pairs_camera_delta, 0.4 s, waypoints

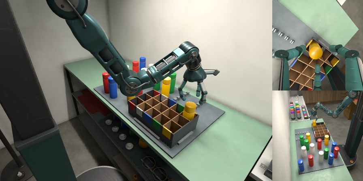R 281 34 742, 12 93 36, -66 34 -67, 75, tips 0 -46 152, 40 23 152, -40 23 152. Base. Camera 632, 0 -85 -52

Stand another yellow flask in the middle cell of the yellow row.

position x=+17 y=-19 z=+1 rotation rx=-19.0 ry=-16.2 rz=-20.2 grip=+1 thumb thumb_x=+0 thumb_y=+0 thumb_z=+0 index index_x=+1 index_y=+1 index_z=+0 middle middle_x=+0 middle_y=+1 middle_z=+0 | base forward=+0 left=+0 turn_left=+0.0
